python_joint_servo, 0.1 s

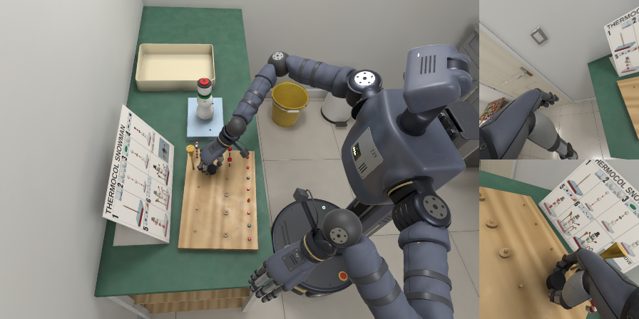R joints 72 46 -93 99 48 -47 46, 581 -159 41, 1 0 -100, 92 38 1, 32, tips 15 21 125, 24 68 126, 7 69 126, -10 40 66, -22 39 60. L joints 97 69 -66 124 73 -104 70, 462 316 349, 0 0 -100, -92 -38 0, 96, tips 15 12 123, 21 -106 124, 4 -106 125, -13 -107 122, -28 -104 102. Torso joints 690. Base. Camera 619 469 1090, -12 -53 -84, -99 11 7
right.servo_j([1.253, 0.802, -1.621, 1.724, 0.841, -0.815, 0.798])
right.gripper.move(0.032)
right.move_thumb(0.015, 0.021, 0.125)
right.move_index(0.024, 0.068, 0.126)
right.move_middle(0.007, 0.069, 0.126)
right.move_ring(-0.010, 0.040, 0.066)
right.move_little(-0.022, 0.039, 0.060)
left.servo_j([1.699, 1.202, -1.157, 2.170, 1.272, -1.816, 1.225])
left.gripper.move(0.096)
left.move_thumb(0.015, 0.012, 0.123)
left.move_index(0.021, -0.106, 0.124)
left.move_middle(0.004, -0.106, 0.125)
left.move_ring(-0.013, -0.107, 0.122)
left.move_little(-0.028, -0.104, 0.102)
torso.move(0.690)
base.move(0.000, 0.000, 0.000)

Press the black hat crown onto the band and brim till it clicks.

right.gripper.move(0.016)
right.move_thumb(0.015, 0.026, 0.123)
right.move_index(0.024, 0.064, 0.126)
right.move_middle(0.007, 0.065, 0.125)
right.move_little(-0.021, 0.039, 0.060)
